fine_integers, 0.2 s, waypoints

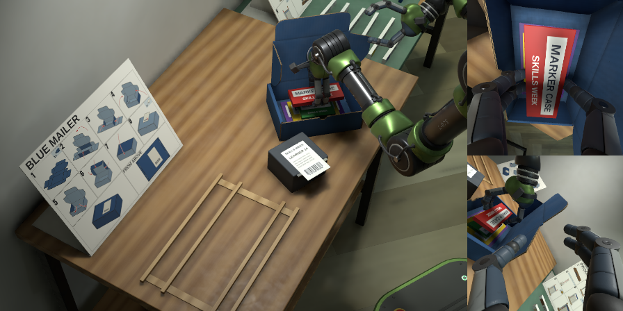R 648 12 239, 38 92 -8, 52 -14 84, 59, tips 0 -39 145, 12 37 146, -12 38 146. L 623 203 94, -1 0 -100, 95 -31 -1, 53, tips 0 35 145, 12 -35 147, -12 -35 147. Base. Camera -458 1082 1444, 56 -32 -76, -50 -87 0
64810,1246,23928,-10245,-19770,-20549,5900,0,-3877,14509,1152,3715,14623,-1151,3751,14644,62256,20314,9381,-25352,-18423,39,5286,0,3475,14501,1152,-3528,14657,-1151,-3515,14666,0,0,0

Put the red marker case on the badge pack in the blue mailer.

64773,1274,23948,-10238,-19762,-20551,5951,0,-3902,14511,1152,3742,14604,-1151,3784,14648,62420,20336,6775,-25394,-18451,-35,3819,0,2150,14235,1152,-2334,14457,-1151,-2407,14477,-10,-1,0
